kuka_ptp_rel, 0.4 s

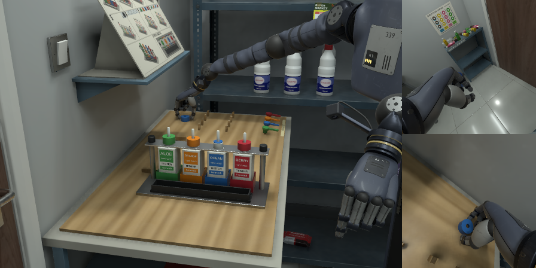R joints 25 68 -39 37 100 -31 -19, 442 -767 28, 0 0 -100, 86 -50 0, 25, tips 15 18 124, 15 73 126, 6 44 74, -10 41 66, -21 39 60. L joints 78 81 -94 124 31 -71 106, 499 410 202, 24 -5 -97, -69 -71 -14, 0, tips 15 -37 124, 17 -57 126, 6 -44 74, -10 -40 66, -21 -39 60. Torso joints 781. Base. Camera 915 931 610, -29 -89 -35, -95 31 -1

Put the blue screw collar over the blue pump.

R: PTP_REL {A1 -0.04, A2 0.03, A3 0.00, A4 0.06, A5 0.00, A6 0.02, A7 0.05}
R: GRIP(6.5)
R: SET_thumb({thumb_x 0.1, thumb_y 4.3, thumb_z 0.0})
R: SET_index({index_x 0.1, index_y -5.3, index_z 0.1})
L: GRIP(0.2)
